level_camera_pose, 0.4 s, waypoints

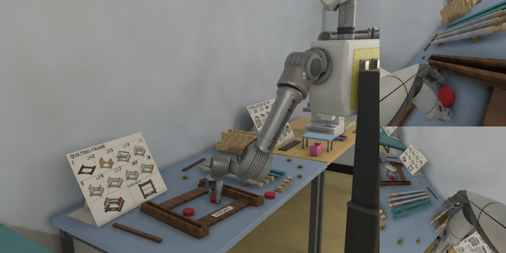R 641 205 2113, 0 100 0, -98 0 20, 104, tips 9 -10 133, 25 112 135, 6 113 135, -11 113 131. L 102 720 1637, 0 100 0, 26 0 -97, 61, tips 12 -12 134, 26 -89 136, 7 -90 136, -11 -44 71. Base. Camera 739, -1 22 98, 100 3 0
R660551778500600500402500520104t500500500i500500500m500500500r500500500 L525680659500600500526500403061t500500500i500500500m500500500r500500500 B500500500

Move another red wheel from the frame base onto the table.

L525680659500600500526500403050t501495500i500505500m500507500
